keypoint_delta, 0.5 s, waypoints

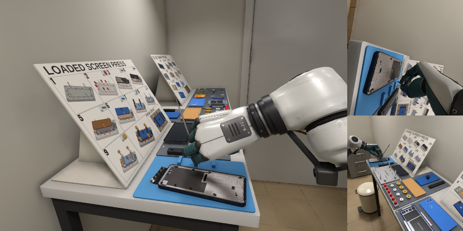R 38 195 336, -38 59 71, -89 0 -46, 0, tips 15 41 124, 23 52 125, 6 53 125, -10 43 56, -22 42 51. Base. Camera 240, -2 31 95, 100 6 0

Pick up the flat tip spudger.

R512500473567499514563499527t502514494i498491496m499493496r500500500l500500500 B500500500
